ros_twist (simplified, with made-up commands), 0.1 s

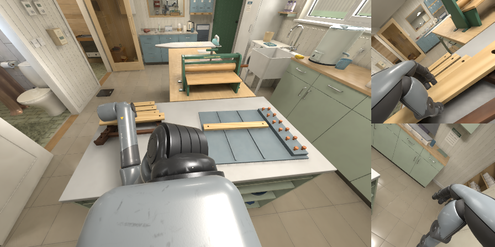R 586 -68 340, 0 0 -100, 100 0 0, 96, tips 17 -13 122, 29 106 123, 6 107 125, -18 107 121. L -185 656 100, 1 24 -97, 1 -97 -24, 40, tips 17 -19 123, 26 -75 125, 6 -75 125, -13 -42 57. Base. Head 83 45. Camera 60 81 587, 9 71 -70, 99 -12 0

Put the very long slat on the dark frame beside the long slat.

right_twist: {linear: {x: 0.000, y: 0.000, z: 0.000}, angular: {x: 0.00, y: 0.00, z: 0.00}}
right_gripper: {position: 0.096}
right_thumb: {thumb_x: 0.000, thumb_y: 0.000, thumb_z: 0.000}
right_index: {index_x: 0.000, index_y: 0.000, index_z: 0.000}
right_middle: {middle_x: 0.000, middle_y: 0.000, middle_z: 0.000}
right_ring: {ring_x: 0.000, ring_y: 0.000, ring_z: 0.000}
left_twist: {linear: {x: -0.005, y: -0.009, z: -0.009}, angular: {x: 0.00, y: 0.00, z: 0.00}}
left_gripper: {position: 0.025}
left_thumb: {thumb_x: 0.000, thumb_y: 0.000, thumb_z: 0.000}
left_index: {index_x: 0.000, index_y: 0.000, index_z: 0.000}
left_middle: {middle_x: 0.000, middle_y: 0.000, middle_z: 0.000}
left_ring: {ring_x: 0.000, ring_y: 0.000, ring_z: 0.000}
cmd_vel: {linear: {x: 0.000, y: 0.000}, angular: {z: 0.00}}
head: {pan: 0.00, tilt: 0.00}
